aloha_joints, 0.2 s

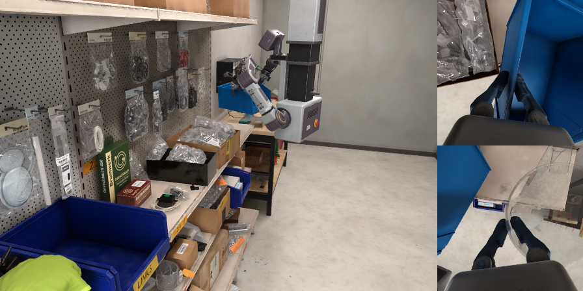R joints 160 39 49 83 76 -44 91, 426 -273 381, 42 21 -88, 64 -76 12, 3. L joints 146 17 77 85 72 -35 161, 415 44 378, 42 -28 -86, -17 -96 22, 3. Torso joints 665. Base. Camera -739 1832 768, 55 -77 -33, -81 -58 1
[2.555, 0.297, 1.341, 1.489, 1.248, -0.606, 2.817, 0.04, 2.795, 0.680, 0.854, 1.457, 1.322, -0.767, 1.580, 0.04, 0.665, 0.000, 0.000, 0.000]

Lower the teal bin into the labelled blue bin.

[2.554, 0.300, 1.344, 1.490, 1.246, -0.606, 2.820, 0.00, 2.797, 0.682, 0.854, 1.460, 1.322, -0.764, 1.580, 0.00, 0.666, -0.017, 0.057, 0.016]
